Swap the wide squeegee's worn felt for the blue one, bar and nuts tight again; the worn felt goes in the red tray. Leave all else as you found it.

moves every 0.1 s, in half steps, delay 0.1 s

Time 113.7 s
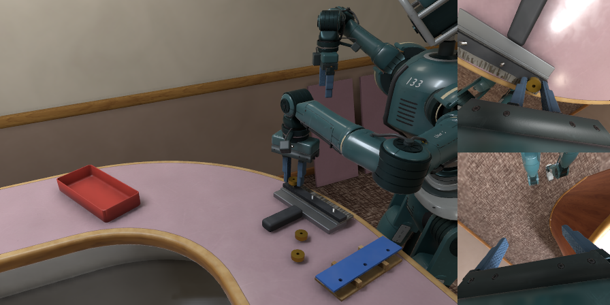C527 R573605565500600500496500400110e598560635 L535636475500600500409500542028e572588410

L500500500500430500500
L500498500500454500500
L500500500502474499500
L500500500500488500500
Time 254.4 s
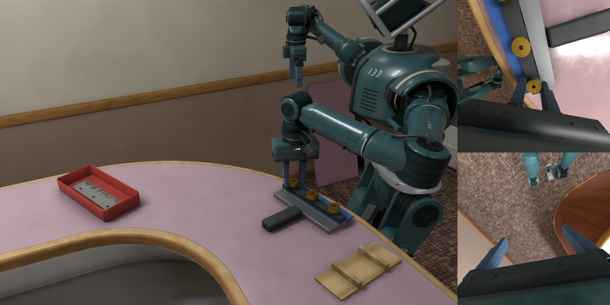C527 R553605594500600500506500400110e571562665 L535638475500600500400500491028e589595424

L500500500500500500495
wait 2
L500500500500550500500
L500500500500600500500
L500500500500616500500
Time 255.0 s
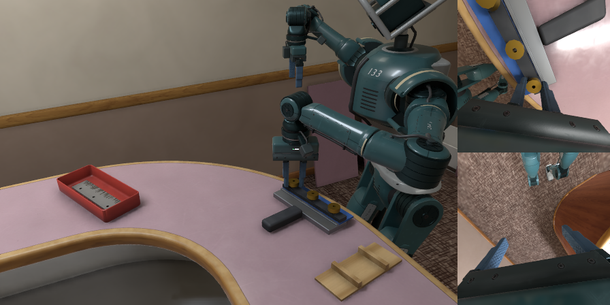C527 R552605594500600500506500400110e571562665 L535638475500600500404500528028e589596424

L500500500500616500500
L500500500500618500500
L500500500500618500500
L500500500501618502500e502498499
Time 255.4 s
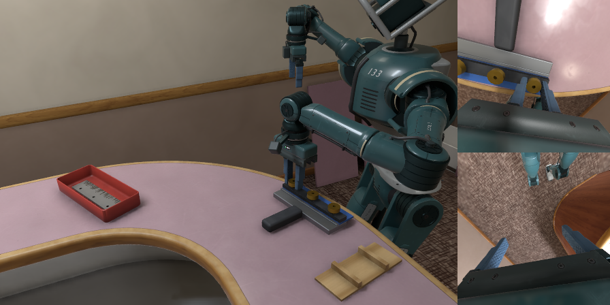C527 R553605594500600500506500400110e571562665 L535638475501600500472500596028e588597424

L500500500501618502500
L500500500498618501500
L500500500498616501500
L500500500500616500500
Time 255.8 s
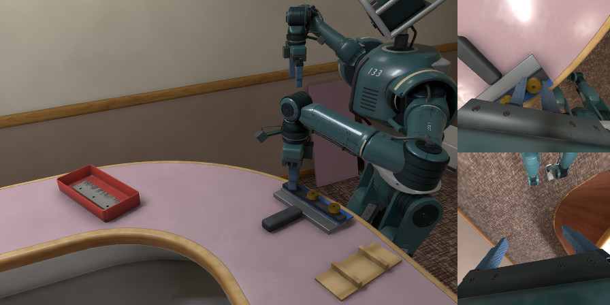C527 R552605594500600500506500400110e571561665 L535638475500600500548500588028e588597424

L500500500500618500500e503494497
L500500500500618500500
L500500500500618500500
L500500500500618500500
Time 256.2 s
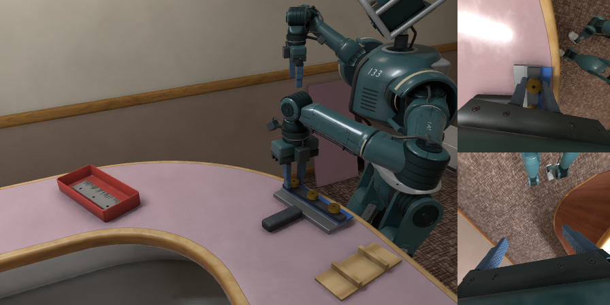C527 R552605594500600500506500400110e571562665 L535638475500600500600500506028e589597424

L500500500500612500500
L500500500500584500500
L500500500501554502500
L500500500501542502500
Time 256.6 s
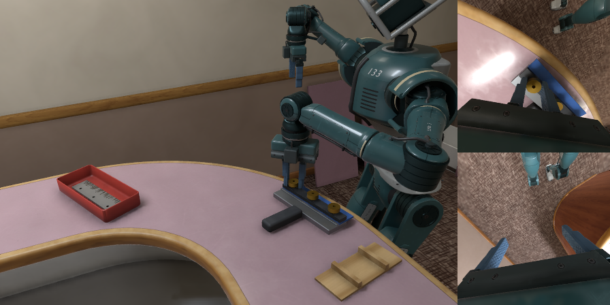C527 R552605594500600500506500400110e571562665 L535638475500600500589500454028e589597424

L500500500500540500500
L500500500498538501500
L500500500498544501500
L500500500500572500500e500494500
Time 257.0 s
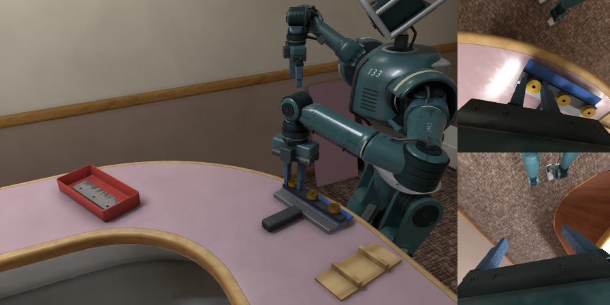C527 R553605594500600500506500400110e571562665 L535638475500600500570500429028e589597424

L500500500500600500500
L500500500500614500500
L500500500500614500500
L500500500500594500500
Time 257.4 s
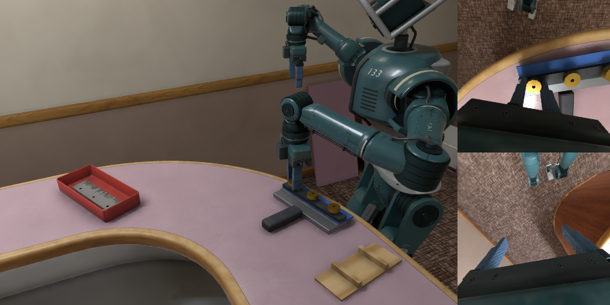C527 R552605594500600500506500400110e571562665 L535638475500600500488500401028e589597424

L500500500500568500500
L500500500500546500500
L500500500500528500512
L500500500500512500500
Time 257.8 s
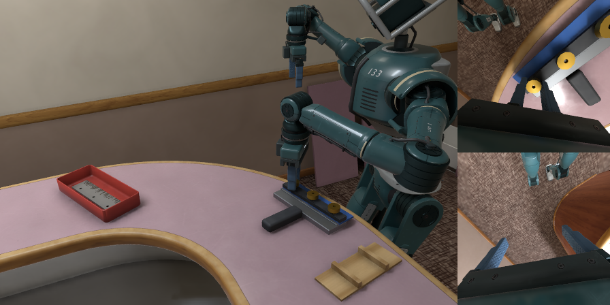C527 R553605594500600500506500400110e571562665 L535638475500600501458501409037e589598424

hold
hold
L500500500500496500500
L500500500500468500500
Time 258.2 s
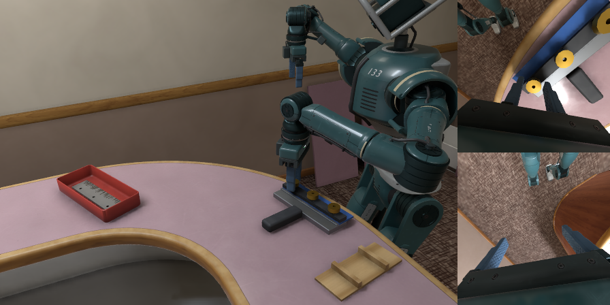C527 R553605594500600500506500400110e571562665 L535638475500600501459501409040e589598424

L500500500500436500500e500494500
L500500500500410500500
L500500500500396500500
L500500500500390500500
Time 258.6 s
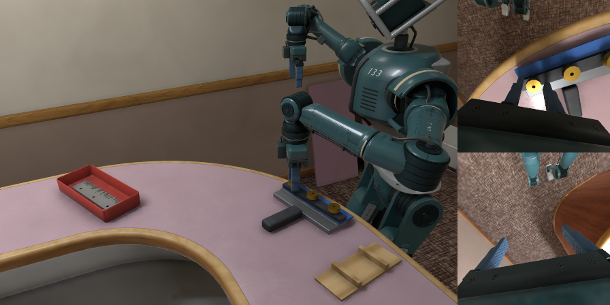C527 R553605594500600500506500400110e571562665 L535638475500600500521500402040e589597424

L500500500500390500500
L500500500502390499500e500492500
L500500500502390499500
L500500500500390500500
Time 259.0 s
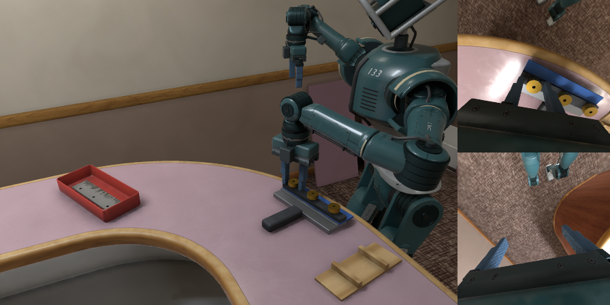C527 R553605594500600500506500400110e571562665 L535638475500600500592500460040e589596424

L500500500500390500500
L500500500500388500500
L500500500500388500500
L500500500502390499500
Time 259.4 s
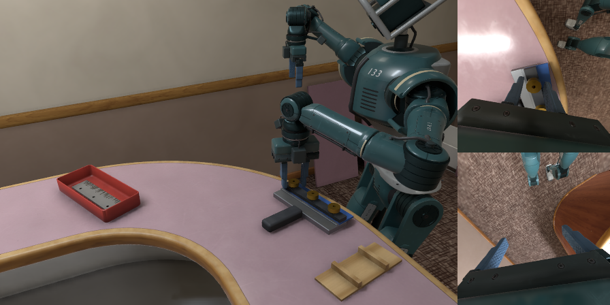C527 R553605594500600500506500400110e571562665 L535638475500600500591500542040e588597424

L500500500502390499500
L500500500500388500500e503494497
L500500500500390500500
L500500500500390500500
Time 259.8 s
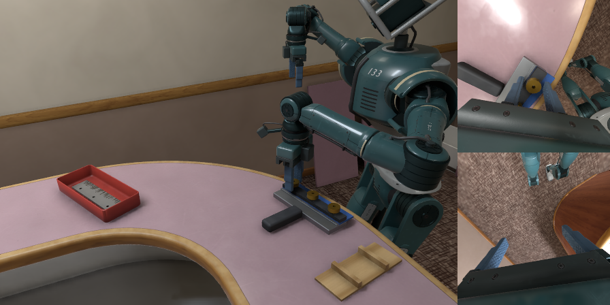C527 R553605594500600500506500400110e571561665 L535638475500600500529500596040e589596424

L500500500500388500500
L500500500502390499500
L500500500502390499500
L500500500500388500500e501494498
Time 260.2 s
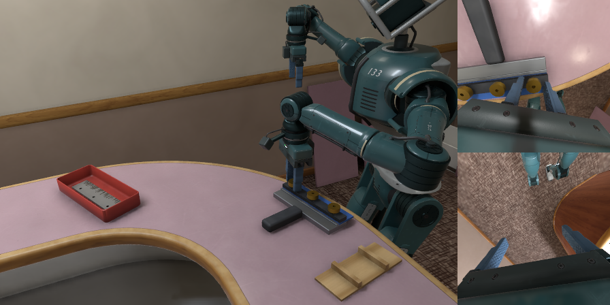C527 R553605594500600500506500400110e571562665 L535638475500600501448500585040e589597424

L500500500499390498500
L500498500502390499500
L500500500500392500500
L500500500500404500500
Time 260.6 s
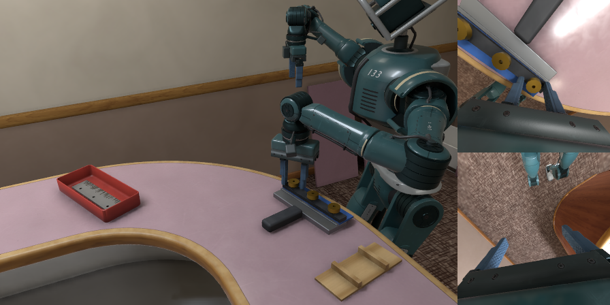C527 R552605594500600500506500400110e572562665 L535638475500600500404500529040e589596424

L498500501500422500484
L500500500500454500500
L500500500500484500500
hold
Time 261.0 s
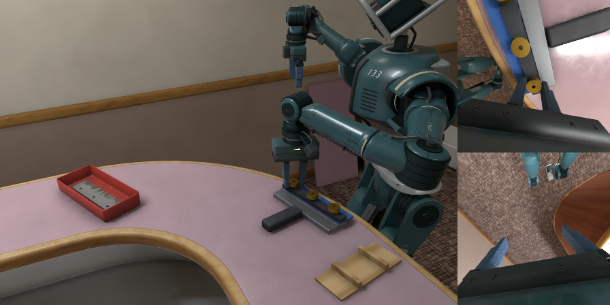C527 R553605594500600500506500400110e572562665 L535638475500600500400500491028e589596424

hold
L500500500500500500495
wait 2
L500500500500550500500
L500500500500600500500e500496500
L500500500500616500500
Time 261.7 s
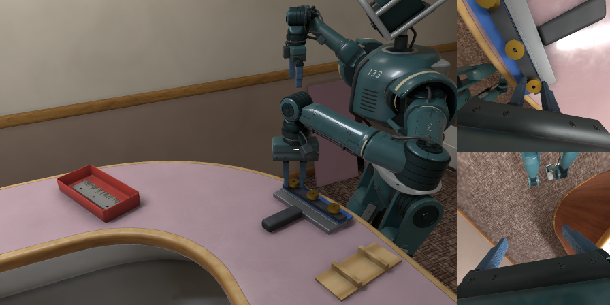C527 R552605594500600500506500400110e572562665 L535638475500600500404500528028e589596424

L500500500500616500500
L500500500500618500500
L500500500498618501500
L500500500498618501500
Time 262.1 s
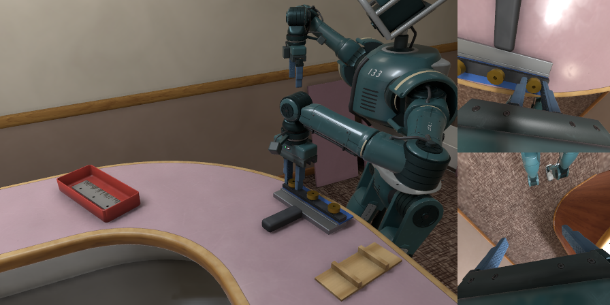C527 R553605594500600500506500400110e571562665 L535638475500600500461500592028e589597424

L500500500500618500500e503496497
L500500500500618500500
L500500500500618500500
L500500500500616500500
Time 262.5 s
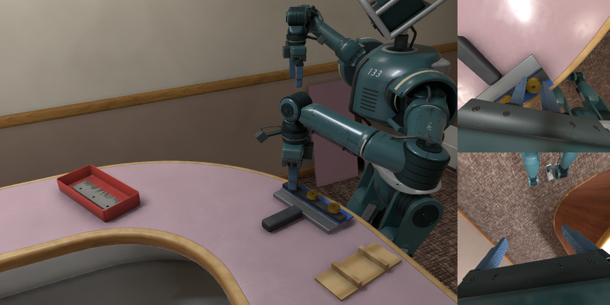C527 R553605594500600500506500400110e571562665 L535638475501600500558499582028e589597424

L500500500499616502500
L500500500499618502500
L500500500500618500500e500498500
L500500500500618500500
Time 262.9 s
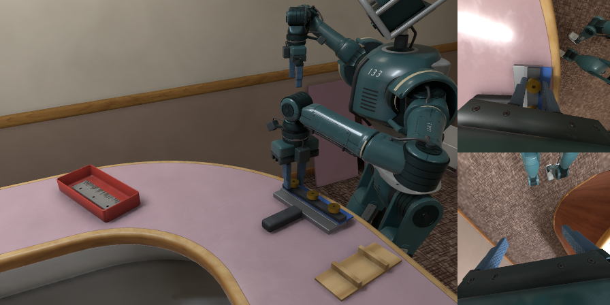C527 R553605594500600500506500400110e571562665 L535638475500600500598500518028e589597424

L500500500500618500500
L500500500498618501500
L500500500498618501500e503496497
L500500500500618500500
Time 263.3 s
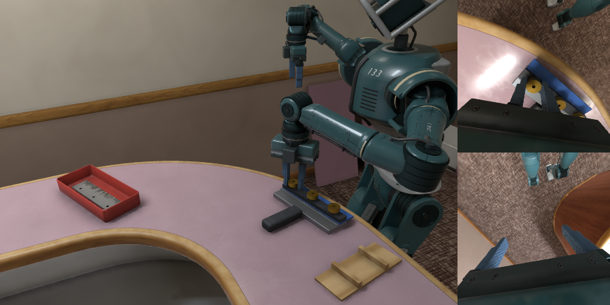C527 R552605594500600500506500400110e571561665 L535638475500600500575500434028e589597424

L500500500500616500500
L500500500500616500500
L500500500500614500500
L500500500500594500500
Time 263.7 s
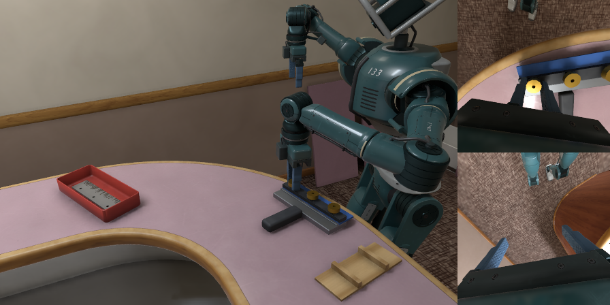C527 R553605594500600500506500400110e571561665 L535638475500600500497500400028e589597424

L500500500500570500500
L500500500501546502500
L500500500501528502512
L500500500500514500500
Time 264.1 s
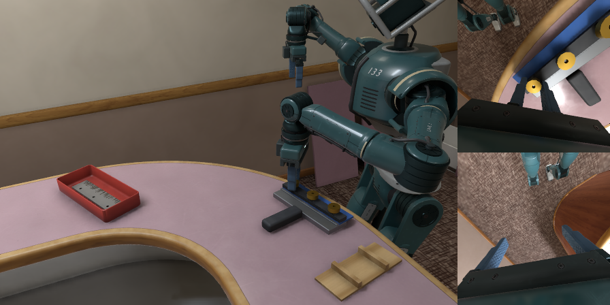C527 R553605594500600500506500400110e571561665 L535638475500600501458501409038e589598424

hold
hold
L500500500500494500500
L500500500500466500500
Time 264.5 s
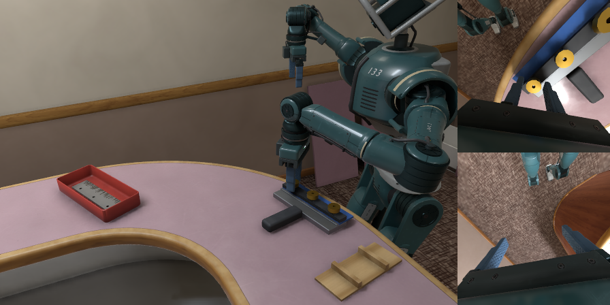C527 R553605594500600500506500400110e571561665 L535638475500600501459501409040e589598424

L500500500500436500500e498490501
L500500500500412500500
L500498500500396500500
L500500500500390500500
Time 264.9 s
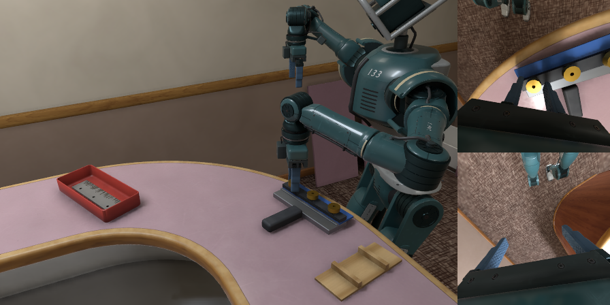C527 R553605594500600500506500400110e572562665 L535638475500600500520500402040e589597424

L500502500500390500500
L500500500502390499500
L500500500502388499500
L500500500500388500500
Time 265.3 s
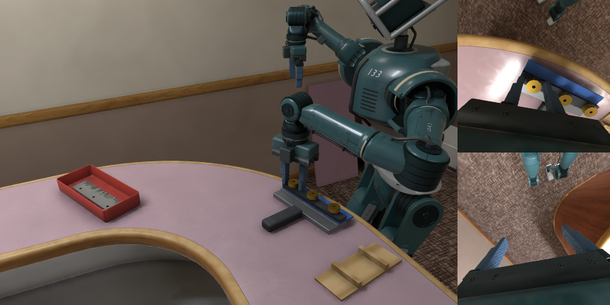C527 R553605594500600500506500400110e572562665 L535638475500600500587500450040e589597424

L500500500500390500500e500494500
L500500500502390499500
L500500500502390499500
L500500500500390500500
